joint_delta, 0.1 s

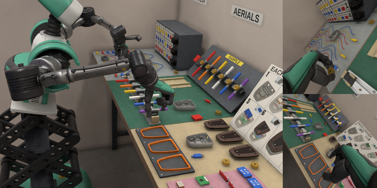R joints 78 116 -54 105 124 -68 -34, 397 -502 173, 0 0 -100, 91 42 0, 32, tips 15 14 125, 15 79 125, 7 44 74, -10 40 66, -21 39 59. L joints 121 47 -100 124 78 -115 138, 452 197 95, -1 1 -100, -39 -92 0, 16, tips 15 -30 124, 24 -59 126, 6 -62 125, -10 -42 56, -22 -41 51. Torso joints 158. Base. Camera 64 -1384 670, 27 86 -42, 96 -28 4

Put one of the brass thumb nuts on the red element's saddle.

R503500498500500499500499t500501500i500500500m500500499r500500500l500500499 L554376452429589532584485t503480494i498510497m500508497r500499499l501501501 B500500500
